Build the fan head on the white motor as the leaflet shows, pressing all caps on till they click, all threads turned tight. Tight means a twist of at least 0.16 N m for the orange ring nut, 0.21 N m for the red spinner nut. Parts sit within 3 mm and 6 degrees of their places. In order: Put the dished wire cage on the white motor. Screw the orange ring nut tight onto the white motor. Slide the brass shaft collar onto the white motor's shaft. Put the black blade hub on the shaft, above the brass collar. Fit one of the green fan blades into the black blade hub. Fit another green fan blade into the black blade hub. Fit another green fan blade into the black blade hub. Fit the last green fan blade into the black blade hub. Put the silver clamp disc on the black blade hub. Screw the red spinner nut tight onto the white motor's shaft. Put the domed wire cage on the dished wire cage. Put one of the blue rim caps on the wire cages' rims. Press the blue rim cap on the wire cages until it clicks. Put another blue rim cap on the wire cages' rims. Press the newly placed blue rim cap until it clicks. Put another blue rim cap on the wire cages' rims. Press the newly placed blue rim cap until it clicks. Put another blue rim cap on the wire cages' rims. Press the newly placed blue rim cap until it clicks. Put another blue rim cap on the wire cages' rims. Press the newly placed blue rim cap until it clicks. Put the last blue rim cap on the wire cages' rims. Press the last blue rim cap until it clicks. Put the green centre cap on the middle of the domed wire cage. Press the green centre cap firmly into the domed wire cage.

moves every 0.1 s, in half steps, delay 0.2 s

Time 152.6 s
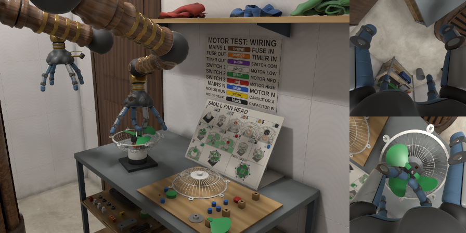C516 R460619597502596473446524581007t500487665i629500670m500513663r371500670e497522522 L357578661500600500577500436195t500610679i610500679m500390679r390500679e424518582

R499504497
R501502496
R499504494
R499504494
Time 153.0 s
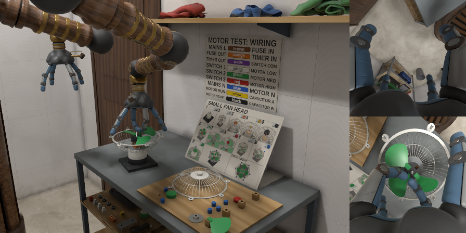C516 R460620597502596474446523581007t500487665i629500670m500513663r371500670e497522523 L357578661500600500577500436195t500610679i610500679m500390679r390500679e424518582

R498504496503500502500
R498504496505502503500
R501504496508506503500
R502504494509508504500
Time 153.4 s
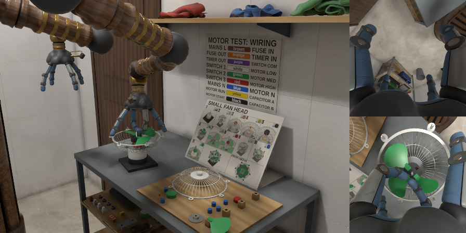C516 R459621596501597474446522581007t500487665i629500670m500513663r371500670e498523522 L357578661500600500577500436195t500610679i610500679m500390679r390500679e424518582

R502504494510506507500
R501504496510506507500
R501504496510506507500
R501504496510506507500
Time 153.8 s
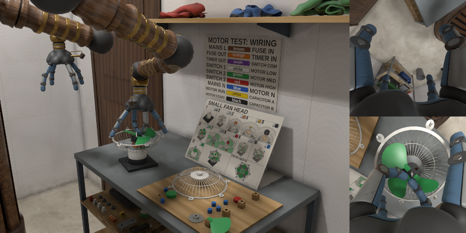C516 R459623596497598480449516585007t500487664i629500670m500513664r371500670e501525517 L357578661500600500577500436195t500610679i610500679m500390679r390500679e424518583

R501504496507506504500
R501504496
R499502497502500501500
R499502497
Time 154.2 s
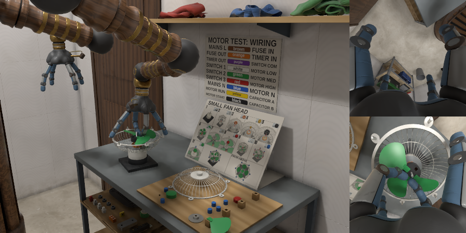C516 R459624596492599487453508588007t500488664i629500670m500514664r371500670e505528512 L357578661500600500577500436195t500610679i610500679m500390679r390500679e424518583

hold
hold
R499498497t500503497m501497498
R499496497t500501500m500499500
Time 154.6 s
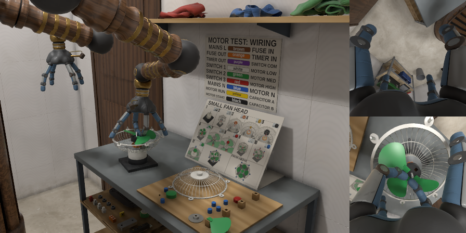C516 R459624596492599487453507588007t500488664i629500670m500514664r371500670e505528512 L357578661500600500577500436195t500610679i610500679m500390679r390500679e424518583

R499492497t500499500m500501500
R501486496t500498500m500502500
R503474492501502498500t500497500m500503500e509484501
R506464487501504498500t500494499i506500496m500506499r494500496e516480494
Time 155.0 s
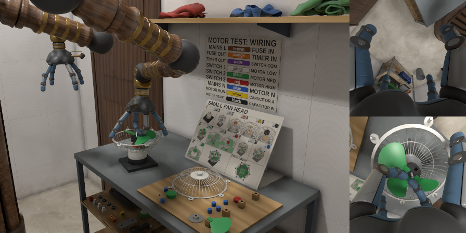C516 R459624596492599487453507588007t500487664i629500670m500514664r371500670e506528512 L357578661500600500577500436195t500610679i610500679m500390679r390500679e424518583

R513462470500508500500i511500492m500504499r489500492e528488476
R523468451500514500500i513500490r487500490e539496456
R535480430503522499500i510500492r489500492e551504431
R544490412503526499500i507500494r493500494e557510411
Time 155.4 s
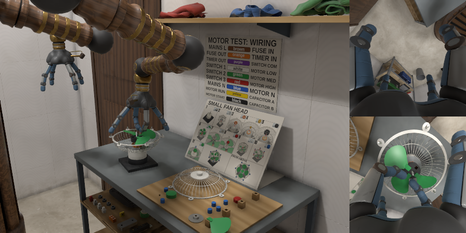C516 R461617593492599488456507589017t500482663i634500667m500519663r366500667e510525509 L357578661500600500577500436195t500610679i610500679m500390679r390500679e424518583

R550496399503530499500e556514398
R554500394501532498500r498500498e550516389
R552506393500532500500e542518384
R550512392502532501500i501500499e533518378
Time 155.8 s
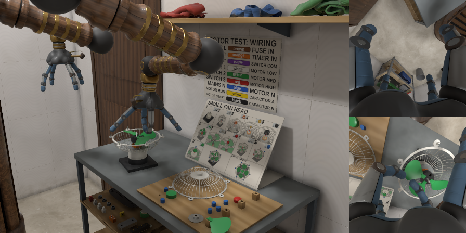C516 R470615576492599493474505596019t500481663i645500659m500519663r356500659e523526489 L357578661500600500577500436195t500610679i610500679m500390679r390500679e424518583

R552518393503532499500
R552524393500532500500
R552528393500532500500e505518374
R552532393502532501500e498512374
